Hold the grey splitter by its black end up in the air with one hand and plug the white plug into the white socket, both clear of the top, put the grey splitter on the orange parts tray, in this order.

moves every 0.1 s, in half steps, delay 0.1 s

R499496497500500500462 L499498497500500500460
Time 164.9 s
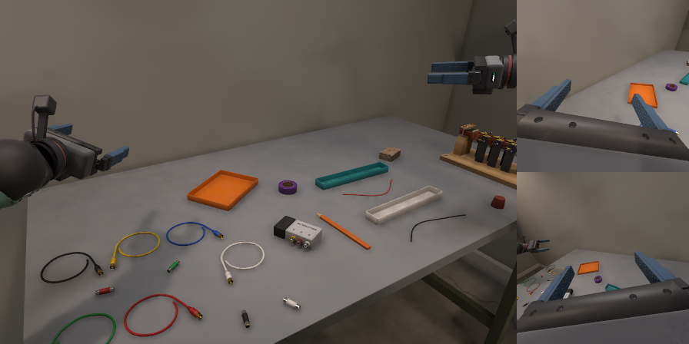C526 R595536455411510545545497589110e690621357 L419560415513516598593533482110e351566251

R493498495501500498500 L501498496497500497460
R481498493500502494500 L504498495495500492460
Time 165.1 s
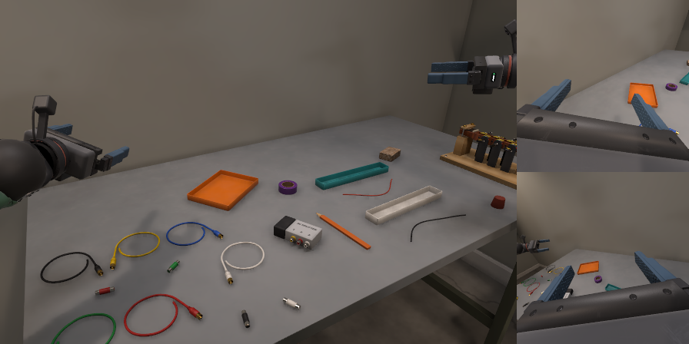C526 R595536455411510545545497589110e691621357 L419560415513517598593532482110e351566251

R461500490500502487500 L507496494489498483460
R440500484501502481500 L509498493483496477460
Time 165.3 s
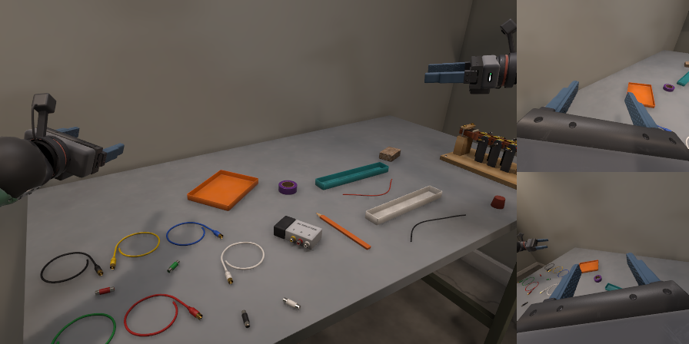C526 R592536454412513546546495589073e691620357 L420560415514519597594528481074e351565252

R418504480503502475500 L515500493476494467460
R406506477503502469500e504424553 L519500490472494462500
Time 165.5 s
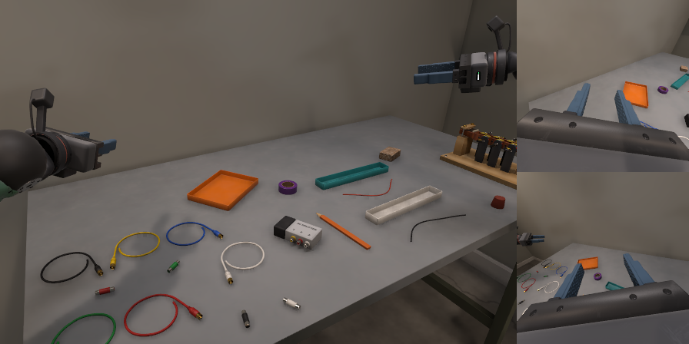C526 R584537453414519547546491588072e693614360 L421560414514525596597516482035e351564252

R407510475505502465500e485436563 L519500490470492461500
R411512475507500464500e443478579 L517500489470488461500
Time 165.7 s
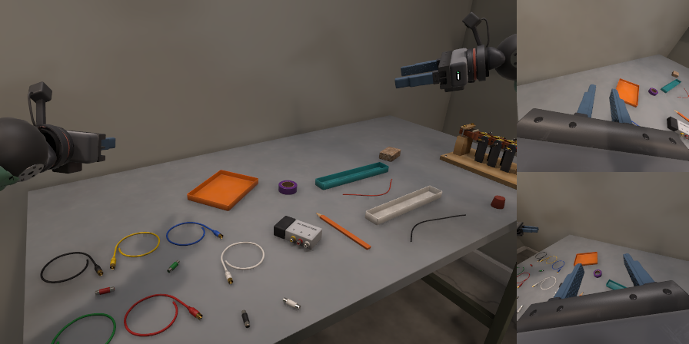C526 R574538451417529548545484588072e695606365 L423561413516533593599500483026e351562254

R413514476510496463500e414504587 L519500488470486461500
R412514478511494459500e418484587 L519500488470486461500
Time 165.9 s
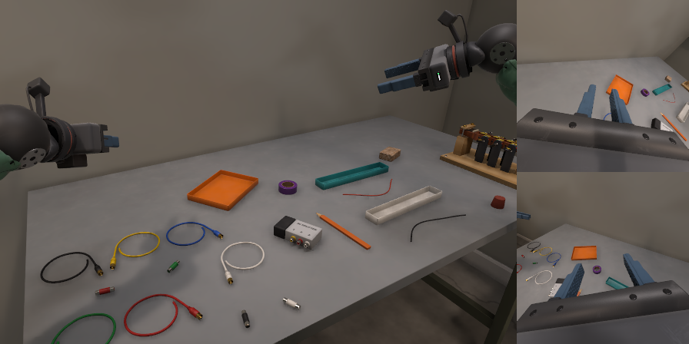C526 R564540449421539548542476588072e690602372 L425561412517541590598484489026e351561256

R416514475512490457500e427464579 L525500486468482460500
R423518473512488456500e429462574 L523502483467480462500
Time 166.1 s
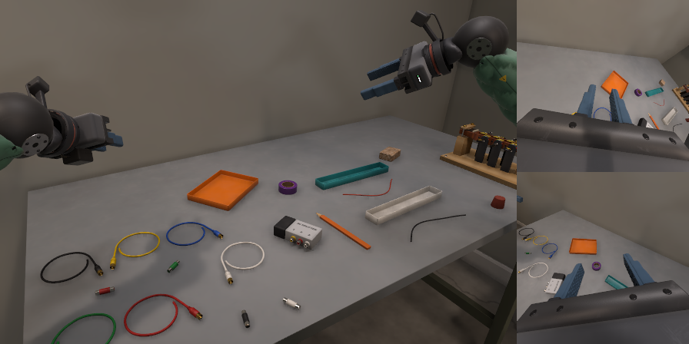C526 R555542447427549548535466587072e682601381 L428561412519548585595468497026e351560259

R431522474512484456500 L523500483469478463500
R436522476510480457500 L525502486469476463500
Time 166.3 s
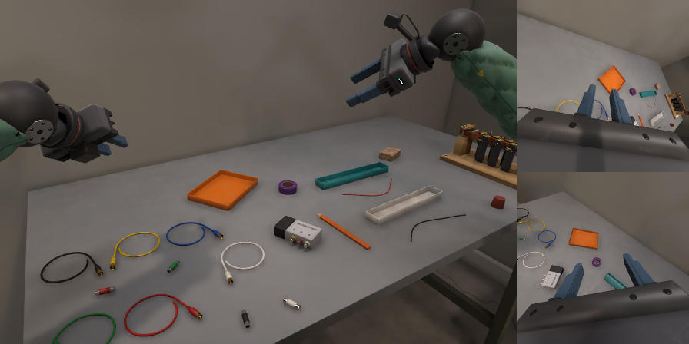C526 R547544444434558547524457587072e675596389 L430562410519556581589455509026e352559262

R442524478510478457500 L526504486467474462500
R446526480510476457500 L527504485467470464500
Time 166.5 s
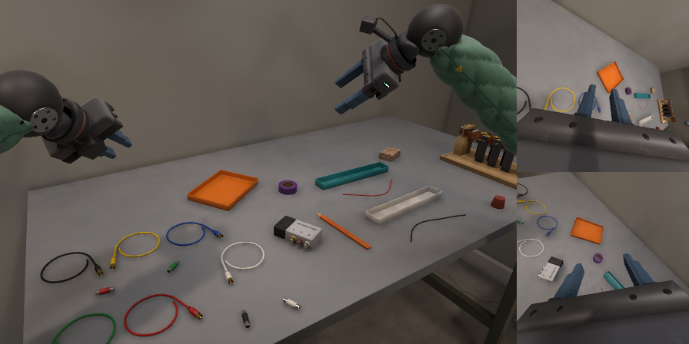C526 R540547442440567544510451587072e668592395 L433562409521562576580445524026e352559265

R453526478509472459500 L528504483468470466500
R455526477508468460500 L530504483468468466500
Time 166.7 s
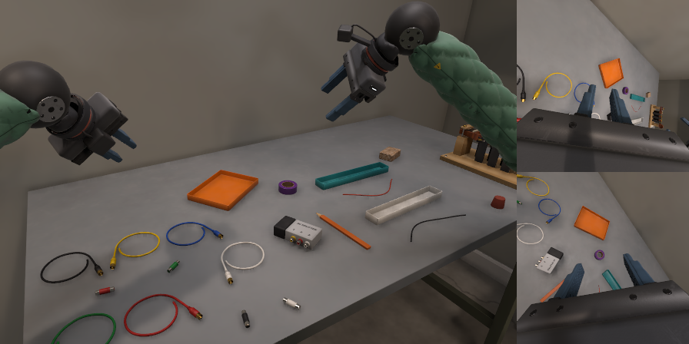C526 R534551440448574542493447585072e661589401 L435563407521569570568439540026e353558269

R461528479508468462500 L530506483469466469500e510496542
R463530480506466462500 L530508483468462471500e509490540
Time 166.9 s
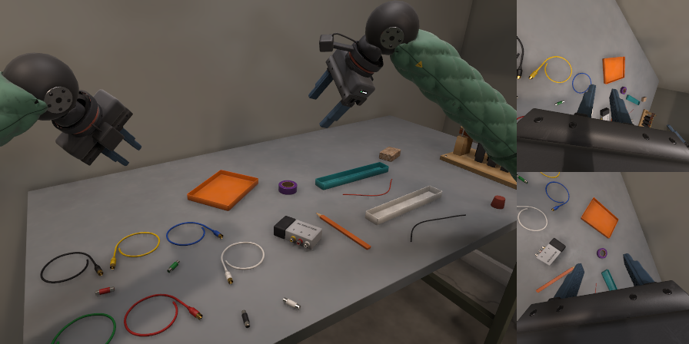C526 R529554438454580538475447581072e655585405 L439564405522574564555437555026e354558272

R467530481503462463500e464458527 L530508483468460471500e513496539
R470532482503462465500e474448522 L530510482470458472500e512500543
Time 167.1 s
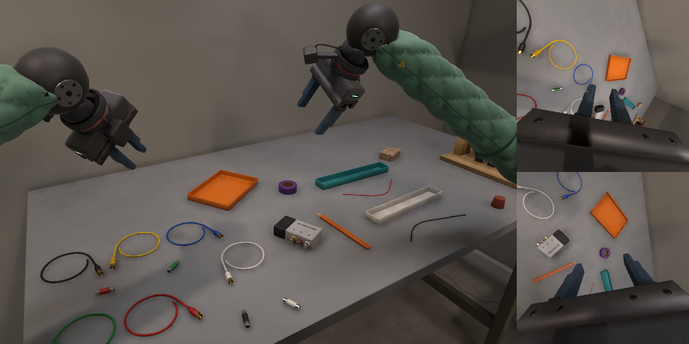C526 R525558436462586534457451575072e650583408 L442565404521579558538439569026e355556276

R475530482503460465500e480442520 L533510480469456473500
R475530480500458466500e480440518 L533512480471456476500
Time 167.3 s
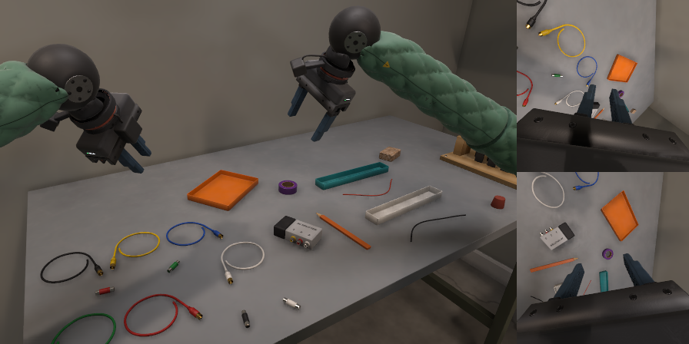C526 R522562434469590530440457567072e648576410 L445567402521583552520444581026e356556279

R479532481497454467500e477442517 L535516481471452476500
R481536482496454471500e475448514 L536518479472450479500
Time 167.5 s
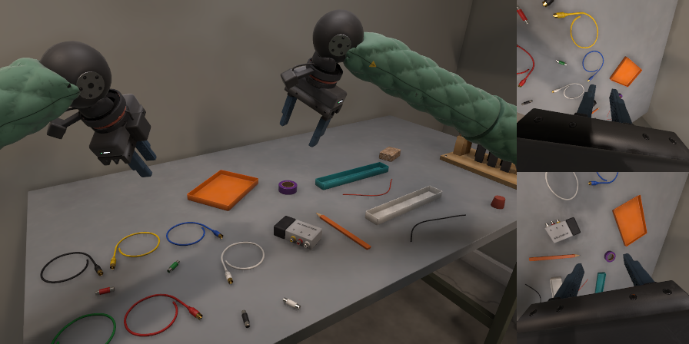C526 R519565432476594526425466556072e646569412 L448569400520586546501453588026e357555283

R482536485493452472500e478442513 L536518479473448481500
R483534483493452472500e474456514 L538520478475444482500
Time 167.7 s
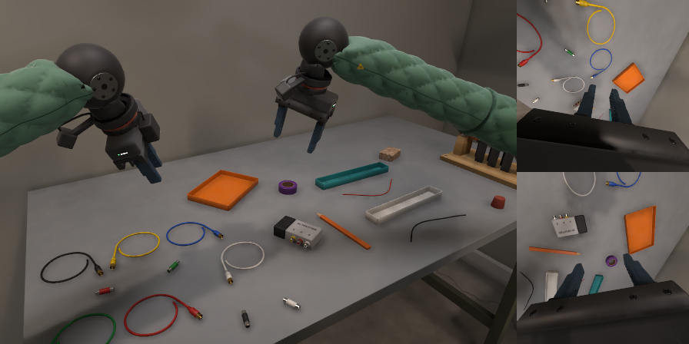C526 R517570431483596520413476542072e644563414 L452571398519589541480463591026e358555287

R486534482493452474500e470454512 L540522479476442485500
R487536482490450477500 L538524478478444485500
